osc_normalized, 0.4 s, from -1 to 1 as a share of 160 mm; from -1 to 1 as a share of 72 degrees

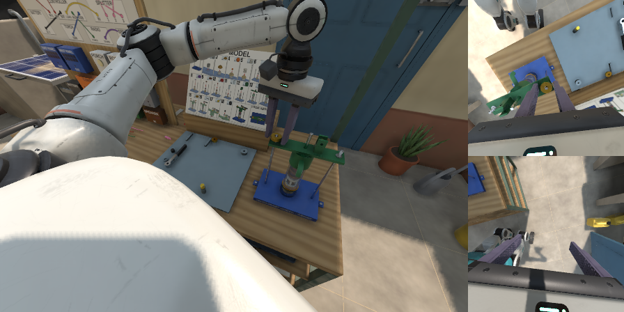R 337 -381 367, 0 0 -100, 0 -100 0, 128. L 477 231 254, 0 0 -100, -10 99 0, 40. Base. Head 45 46. Camera 127 57 550, 50 49 -71, 70 -71 0

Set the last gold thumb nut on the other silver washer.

[0.000, 0.000, 0.000, 0.000, 0.000, 0.000, -1.00, 0.012, 0.162, 0.254, 0.000, -0.001, 0.095, 0.37, 0.000, 0.000, 0.000, 0.000, 0.000]
